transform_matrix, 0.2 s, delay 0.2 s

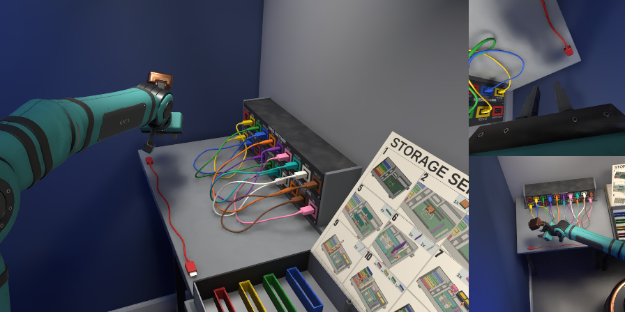R 864 61 128, 68 16 -71, -24 97 -1, 29. Camera -97 -401 641, 85 23 -48, 27 -96 2
matrix: -0.692 -0.236 0.683 0.864 -0.172 0.972 0.162 0.061 -0.701 -0.006 -0.713 0.128; gripper: 0.029

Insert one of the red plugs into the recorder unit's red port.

matrix: -0.610 -0.514 0.604 0.889 -0.364 0.858 0.363 0.137 -0.704 0.002 -0.710 0.086
